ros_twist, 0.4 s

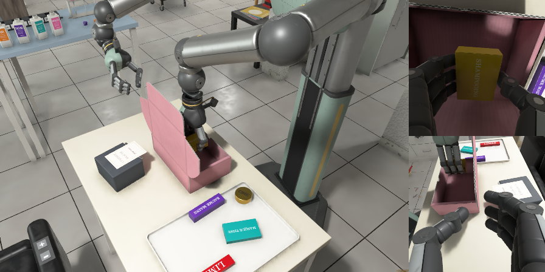R 651 -79 220, -22 84 -50, 97 26 0, 21, tips 0 -21 145, 23 19 146, 0 19 146, -23 19 146. L 510 157 119, 0 0 -100, -26 97 0, 50, tips 0 34 145, 23 -34 146, 0 -34 146, -23 -34 146. Base. Camera 735 884 805, -26 -71 -66, -94 34 0

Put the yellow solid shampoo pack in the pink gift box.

right_twist: {linear: {x: 0.000, y: 0.000, z: 0.000}, angular: {x: 0.00, y: 0.00, z: 0.00}}
right_gripper: {position: 0.022}
right_thumb: {thumb_x: 0.000, thumb_y: 0.000, thumb_z: 0.000}
right_index: {index_x: 0.000, index_y: 0.000, index_z: 0.000}
right_middle: {middle_x: 0.000, middle_y: 0.000, middle_z: 0.000}
right_ring: {ring_x: 0.000, ring_y: 0.000, ring_z: 0.000}
left_twist: {linear: {x: -0.002, y: 0.006, z: -0.091}, angular: {x: 0.00, y: 0.00, z: 0.00}}
left_gripper: {position: 0.035}
left_thumb: {thumb_x: 0.000, thumb_y: 0.000, thumb_z: 0.000}
left_index: {index_x: 0.000, index_y: 0.000, index_z: 0.000}
left_middle: {middle_x: 0.000, middle_y: 0.000, middle_z: 0.000}
left_ring: {ring_x: 0.000, ring_y: 0.000, ring_z: 0.000}
cmd_vel: {linear: {x: 0.000, y: 0.000}, angular: {z: 0.000}}
